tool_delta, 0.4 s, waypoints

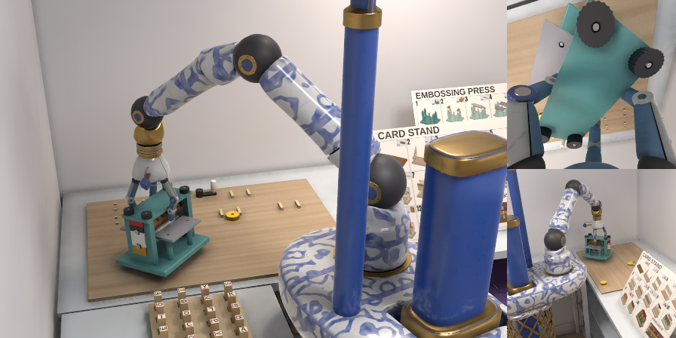R -251 792 1460, -2 100 1, -87 -2 50, 59, tips 0 -51 147, 20 21 145, -23 22 146. Base. Camera 935, 0 43 91, 100 1 0

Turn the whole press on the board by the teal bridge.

R497497486504499529485t500542489i492471492m508471493 B500500500
